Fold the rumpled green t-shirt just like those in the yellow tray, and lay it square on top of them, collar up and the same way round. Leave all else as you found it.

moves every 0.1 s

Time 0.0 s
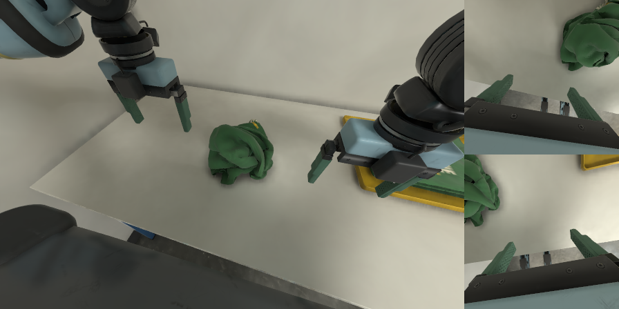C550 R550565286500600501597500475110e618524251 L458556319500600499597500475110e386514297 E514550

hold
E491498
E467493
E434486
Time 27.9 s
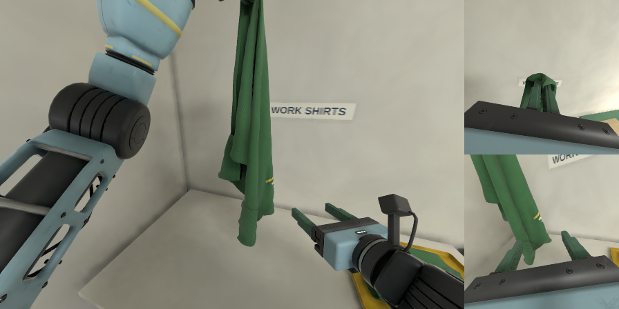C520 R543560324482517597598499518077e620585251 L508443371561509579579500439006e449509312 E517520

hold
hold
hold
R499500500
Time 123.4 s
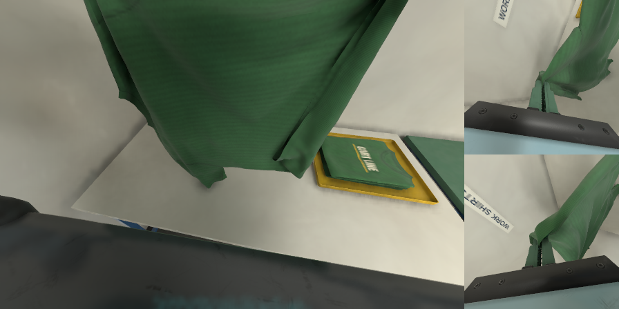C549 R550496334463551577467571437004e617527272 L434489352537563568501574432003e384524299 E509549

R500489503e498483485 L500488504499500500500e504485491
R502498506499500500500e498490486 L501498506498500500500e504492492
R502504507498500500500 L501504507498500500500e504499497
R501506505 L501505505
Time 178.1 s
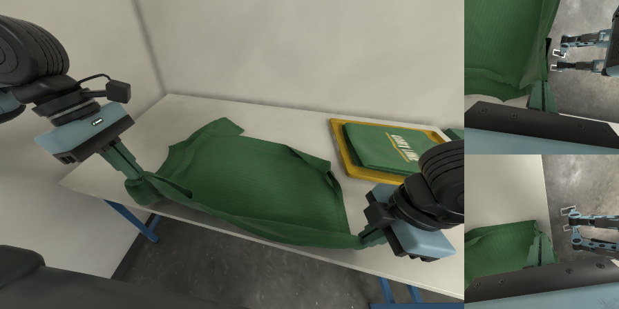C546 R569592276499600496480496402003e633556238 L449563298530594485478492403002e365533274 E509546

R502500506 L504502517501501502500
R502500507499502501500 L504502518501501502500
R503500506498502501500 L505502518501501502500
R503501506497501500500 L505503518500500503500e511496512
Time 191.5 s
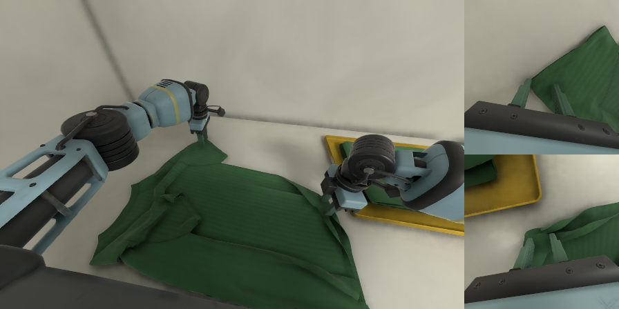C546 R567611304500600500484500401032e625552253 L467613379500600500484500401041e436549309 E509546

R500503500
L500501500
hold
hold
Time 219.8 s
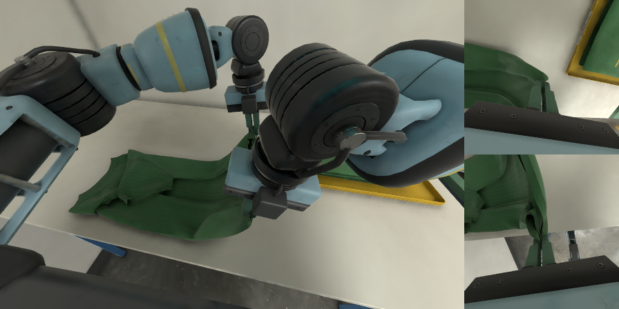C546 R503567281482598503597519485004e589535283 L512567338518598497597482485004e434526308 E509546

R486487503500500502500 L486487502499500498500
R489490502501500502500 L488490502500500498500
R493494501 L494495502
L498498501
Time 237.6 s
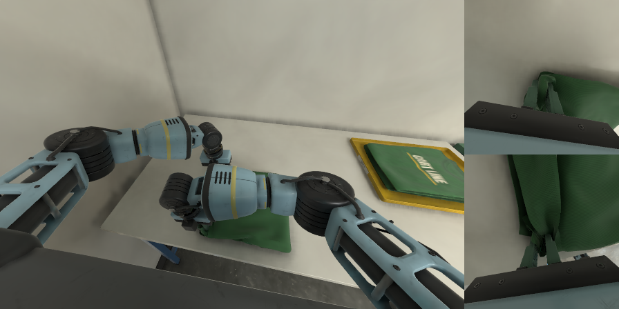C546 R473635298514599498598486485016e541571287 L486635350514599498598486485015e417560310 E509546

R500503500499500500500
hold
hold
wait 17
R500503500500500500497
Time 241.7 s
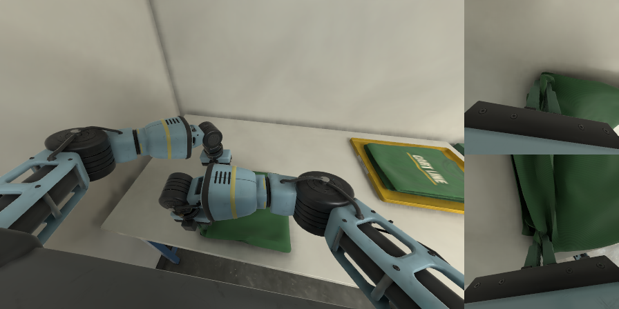C546 R472635298514599498598485485006e541571287 L486635351514599498598486485009e417560310 E509546

R502498500500500501500 L501498499
R504492500500500502500 L502493499
R505486500500500503500 L504487500500500500497
R505482499500500504504 L505482500e501488502
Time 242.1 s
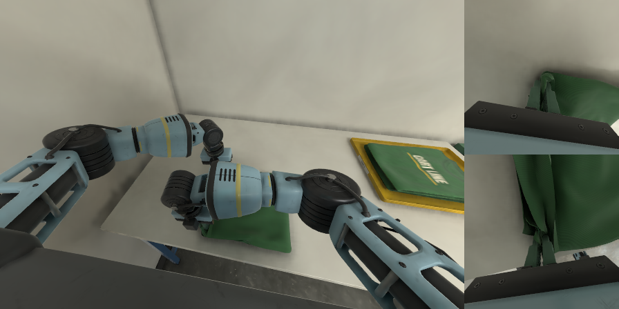C546 R474631297512599498598488485006e544570288 L487632350514599498598486485007e417558310 E509546

R506479498501500505500 L505479499
R506478498501500505500 L506478499
R506478498500500504500 L506477499
R506478498500501504500e514496503 L506477500
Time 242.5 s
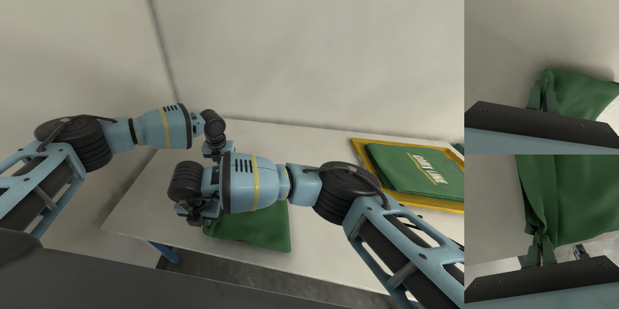C546 R476621296504600500599496485006e551566290 L489622350514599498598486485007e418553311 E509546

R506479499500500504500 L505479500
R505481499500500504500 L505481500
R504484499500500503500 L505484500
R503489498500500503500 L504488499
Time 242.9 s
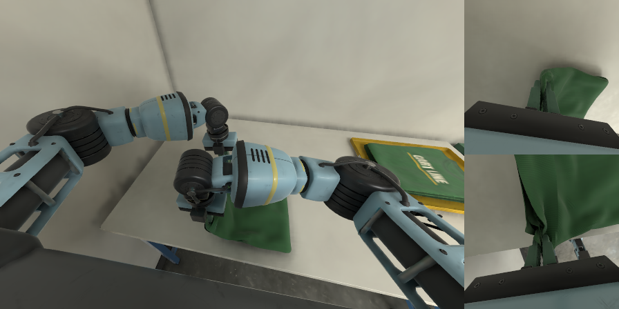C546 R479613296499600500599501485006e557564291 L491613350514599498598486485007e419549312 E509546

R502494499
R500498500 L500498500
hold
hold
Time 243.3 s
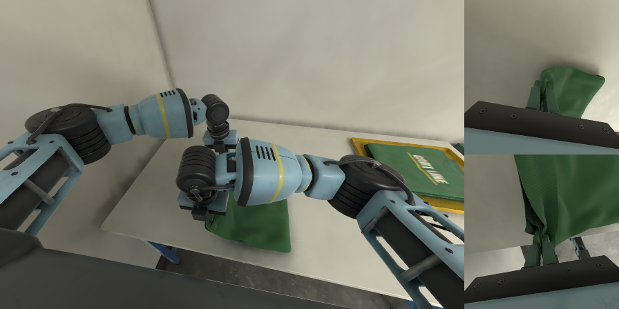C546 R479611296497600500599503484006e558563291 L492611350514599498598486485007e419548312 E509546

hold
hold
hold
R500501499
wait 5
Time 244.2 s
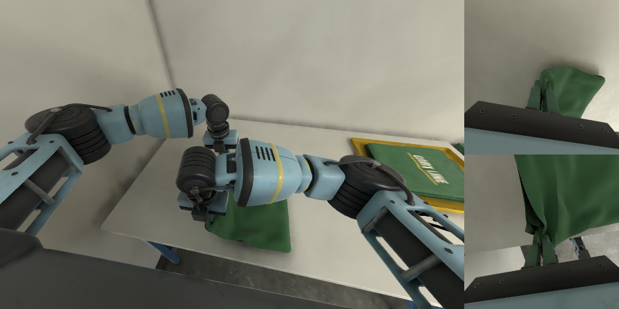C546 R479611295497600500599503484006e558563291 L492611350514599498598486485007e419548312 E509546

R501494500501500501500 L501494500501500500500e499493500
R502487500502500502500 L501487501503499499500
R503481500502499503500 L501480501504499499500
R504478501502499504500 L501478501503499499500
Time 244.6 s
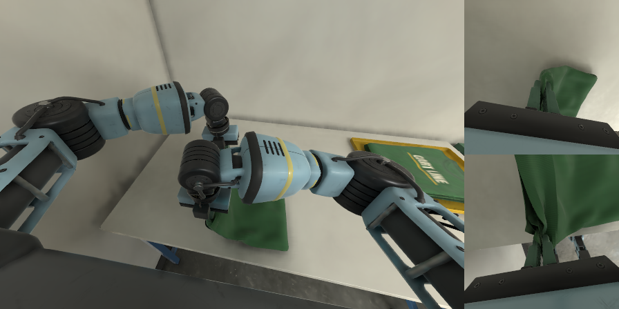C546 R480605295494600503599507485006e560561291 L492605350515599502598486486007e417545311 E509546

R504476501503499504500 L501475502504499499500
R505474501503499505500 L501473502505499499500
R505471502503499505500 L501470502505498498500
R505469503503499505500 L501469502505498498500e496482498
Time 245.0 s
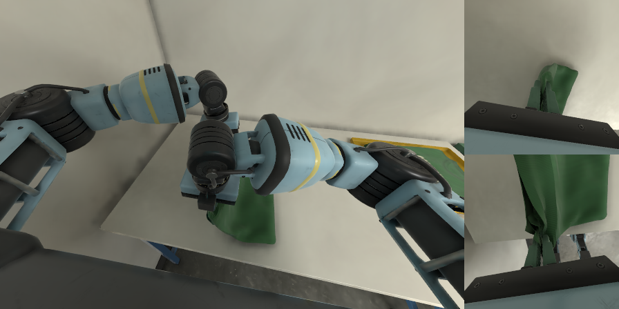C546 R483592296486599508598515487006e565556292 L493592351517598510598484487007e415539311 E509546

R504468503504498506500 L501467503506498499500
R504467503504498506500 L501465503506498499500
R504465504504499506500 L501465504506498498500
R503464504504498506500 L500464504507498498500
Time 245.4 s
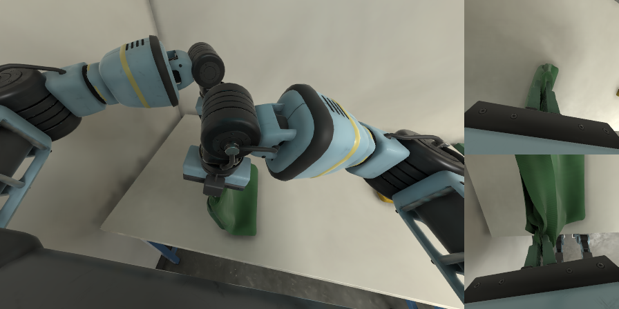C546 R484577298477596514597524491006e570550292 L493577353519596520598483489007e414532310 E509546

R503464505504498506500 L499464505507497500500e499480496
R503465505504498507500 L499464506507497501500e500478495
R504465506504498507500 L498464506507497500500
R504465507504498506500 L497465507507497500500
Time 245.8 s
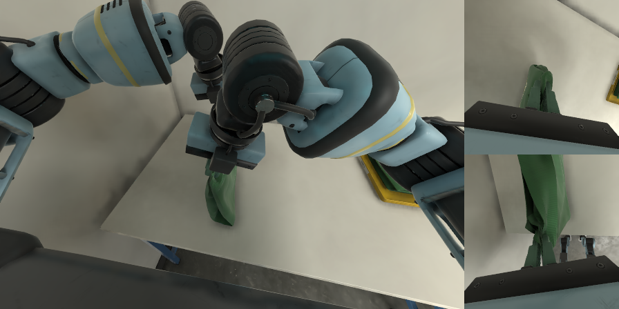C546 R486562300467593519594534496006e574544291 L492561355517594531598485491007e413523308 E509546

R502467508504498506500 L496467508507497501500
R502468508504498506500e504492499 L496468508507498501500
R503470508504498506500 L496470508507498500500
R502472507504498505500 L496472508506497500500
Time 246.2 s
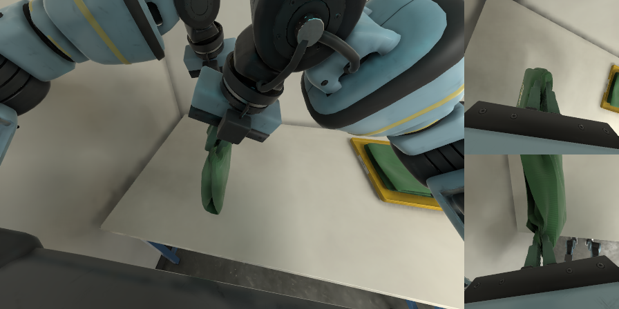C546 R487548304459588523591542501006e577539291 L490547359515590541599486493007e414517306 E509546

R501475507503499505500 L496474507505497500500e502485495
R501478506503499504500 L497478507505498500500
R501481506503499503500 L497481506504499500500
R501485505502499503500 L497485505503499501500
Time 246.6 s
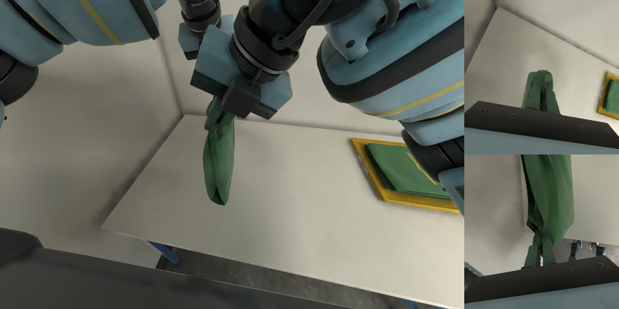C546 R488539307454585526588547505006e578535290 L489538362514587547599487495007e415512304 E509546

R500491502 L498491503
L500498501501500500500
R500500500 L500500500
hold
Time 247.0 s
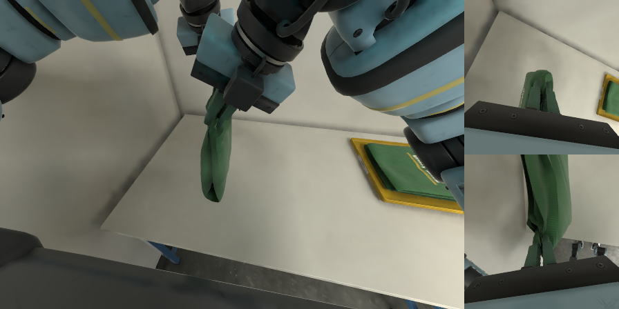C546 R488537307453584526588548505006e578535290 L489537362513587548599487495007e415511304 E509546

hold
hold
hold
hold
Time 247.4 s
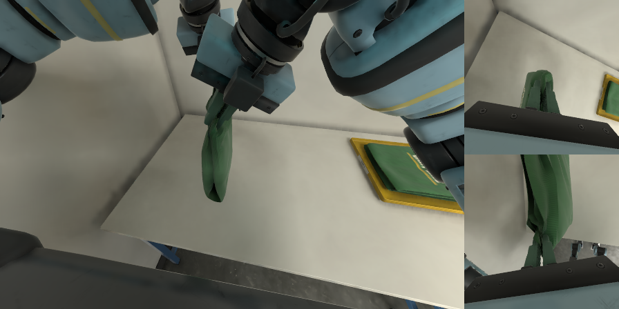C546 R488537307453584526588548505006e578535290 L489537362513587548599487495007e415511304 E509546

hold
hold
hold
hold
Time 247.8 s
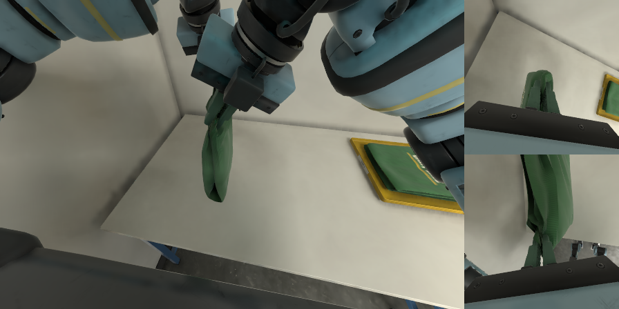C546 R488537307453584526588548505006e578535290 L489537362513587548599487495007e415511304 E509546

hold
hold
hold
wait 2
B501498500
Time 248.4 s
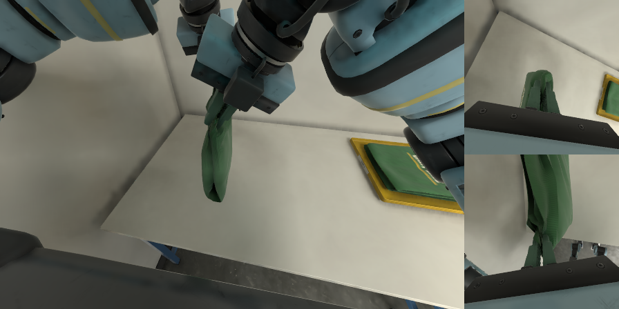C546 R488537307453584526588548505006e578535290 L489537362513587548599487495007e415511304 E509546

B501496499
B502493499
B503491499
B504489498
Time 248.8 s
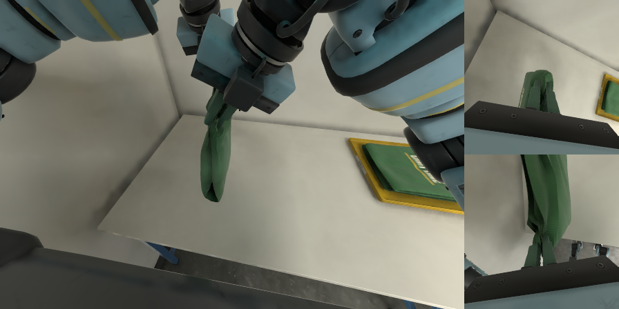C546 R488537307453584526588547505006e578535290 L489537362514587548599487495007e415511304 E509546

B505486498
B506484498
B507482497
B507480497
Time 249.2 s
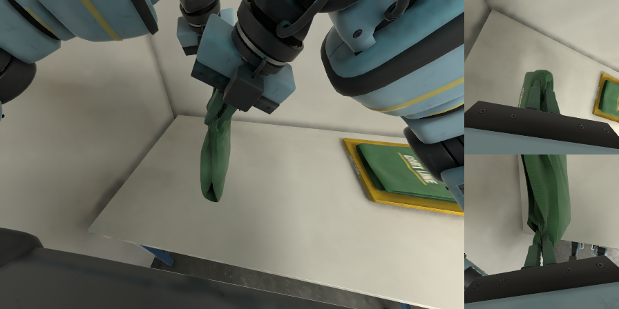C546 R488537307453584526588547505006e578535290 L489537362514587548599487495007e415511304 E509546

B507477497
B508475497
B509474496
B510473496
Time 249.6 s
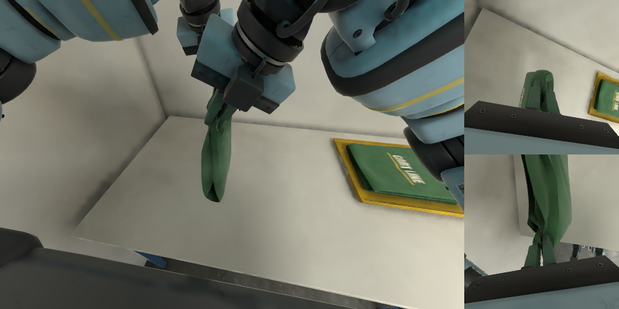C546 R488537307453584526588548505006e578535290 L489537362514587548599487495007e415511304 E509546

B511471496
B511469495
B511467495
B511466495
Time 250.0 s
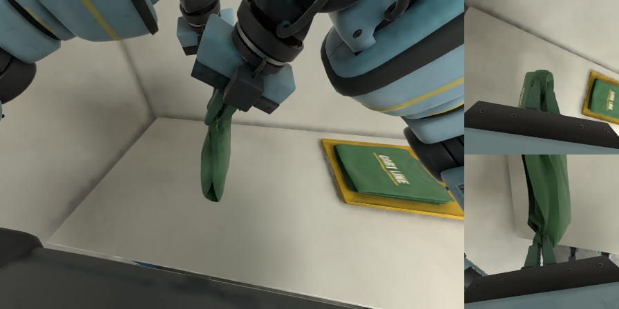C546 R488537307453584526588547505006e578535290 L489537362514587548599487495007e415511304 E509546

B512465495
B513464495
B513463495
B513462494
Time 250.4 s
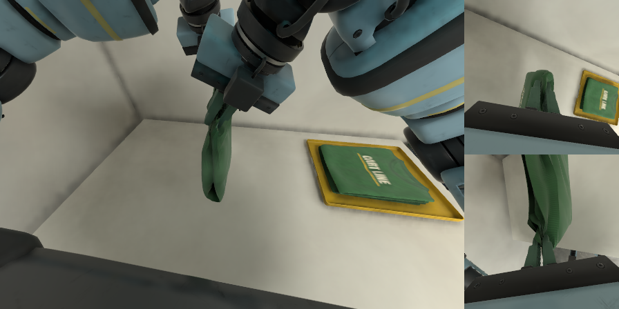C546 R488537307453584526588547505006e578535290 L489537362514587548599487495007e415511304 E509546

B513461494
B513461494
B513461495
B514461495
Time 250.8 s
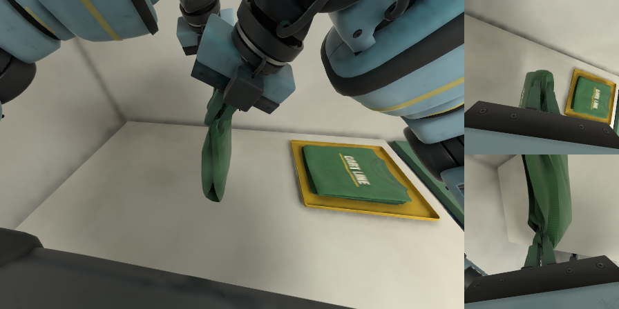C546 R488537307453584526588548505006e578535290 L489537362513587548599487495007e415511304 E509546

B514461494
B514461494
B513461494
B513461495
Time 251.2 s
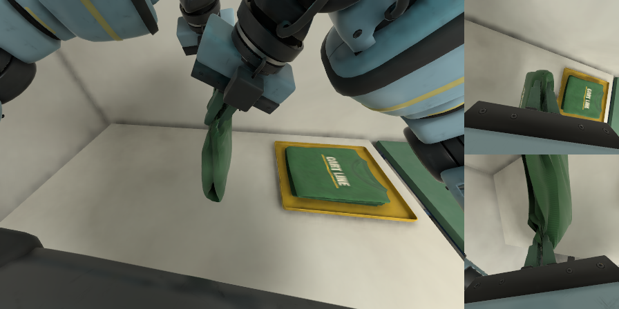C546 R488537307453584526588548505006e578535290 L489537362513587548599487495007e415511304 E509546

B513462495
B513463494
B513463494
B512464495
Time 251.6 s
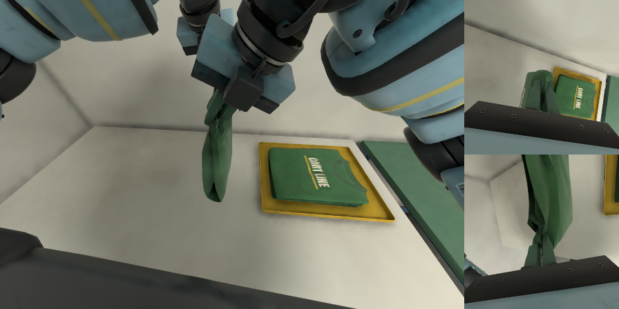C546 R488537307453584526588548505006e578535290 L489537362513587548599487495007e415511304 E509546

B511466495
B511467495
B511469496
B511470496
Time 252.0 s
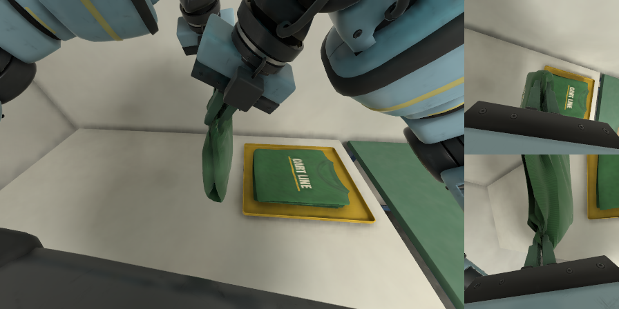C546 R488537307453584526588548505006e578535290 L489537362513587548599487495007e415511304 E509546

B510472496
B509473496
B508475496
B508477497
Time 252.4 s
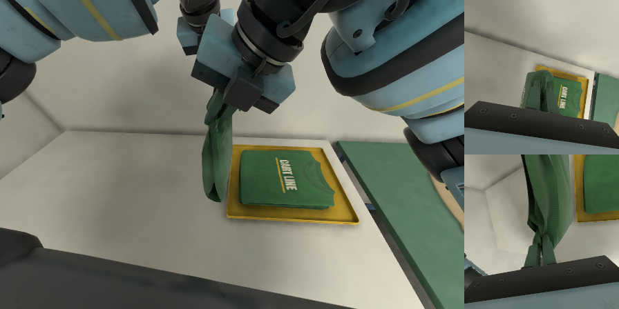C546 R488537307453584526588548505006e578535290 L489537362513587548599487495007e415511304 E509546

B508479497
B507482497
B506484498
B505486498
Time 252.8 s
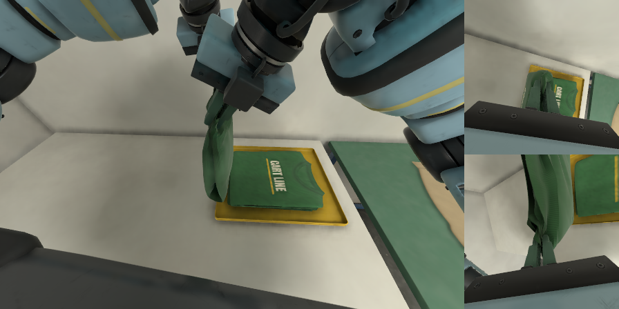C546 R488537307453584526588548505006e578535290 L489537362513587548599487495007e415511304 E509546

B504488498
B503490498
B502493499
B501495500
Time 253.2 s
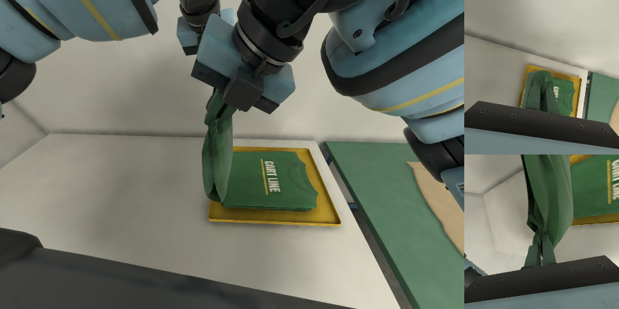C546 R488537307453584526588548505006e578535290 L489537362513587548599487495007e415511304 E509546

hold
hold
hold
hold
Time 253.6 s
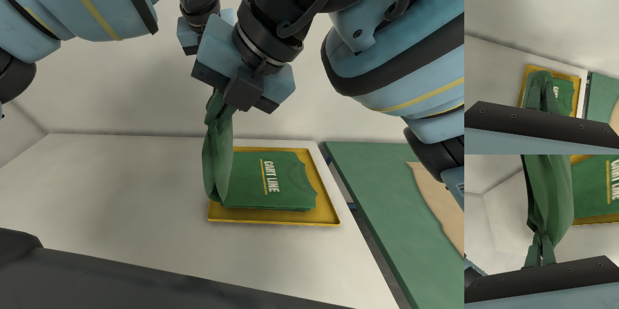C546 R488537307453584526588548505006e578535290 L489537362513587548599487495007e415511304 E509546

hold
hold
hold
hold
